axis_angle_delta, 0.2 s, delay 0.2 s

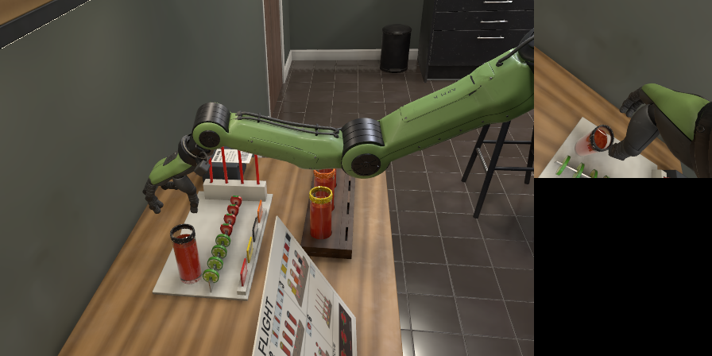R 714 -376 1050, -3 -10 -99, 93 -36 1, 62, tips 15 8 125, 24 85 125, 6 85 125, -10 41 66. Base. Camera 651 470 1644, -13 -83 -55, -98 20 -6

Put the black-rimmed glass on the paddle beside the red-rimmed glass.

position: -0.4 0.1 -6.6; rotation: 0.34 0.72 0.61 0.5; gripper: 6.3; thumb: 0.0 0.0 0.0; index: 0.1 0.1 0.0; middle: 0.0 0.0 0.0; ring: 0.0 0.0 -0.1
base: 0.0 0.0 0.0
